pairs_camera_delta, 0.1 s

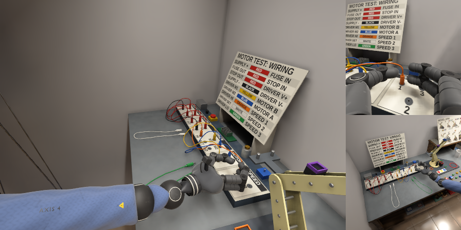R 225 171 624, 87 -20 44, 48 42 -77, 19, tips 0 -22 159, 15 20 160, -15 20 160. Base. Camera 538, 0 -88 -47

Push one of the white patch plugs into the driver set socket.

position x=-14 y=-12 z=-13 rotation rx=+0.1 ry=-0.1 rz=-0.2 grip=+1 thumb thumb_x=+0 thumb_y=+0 thumb_z=+0 index index_x=+0 index_y=+0 index_z=+0 middle middle_x=+0 middle_y=+0 middle_z=+0 | base forward=+0 left=+0 turn_left=+0.0
